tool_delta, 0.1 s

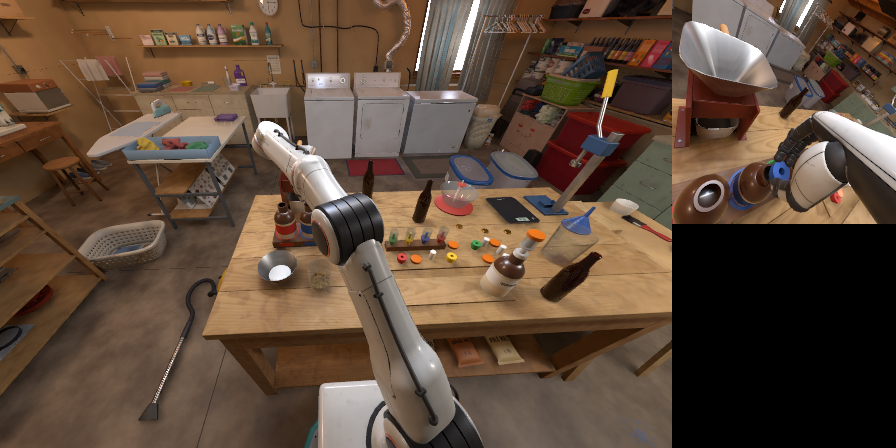R -113 502 746, 0 100 0, 67 0 75, 27, tips 20 41 176, 34 88 178, 9 92 178, -14 62 79, -31 60 72. Base. Camera 747, 0 66 75, 100 0 0

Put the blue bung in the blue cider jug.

R503503502501501500485t501525493i498489497m500487495r500500500l500500500 B500500500
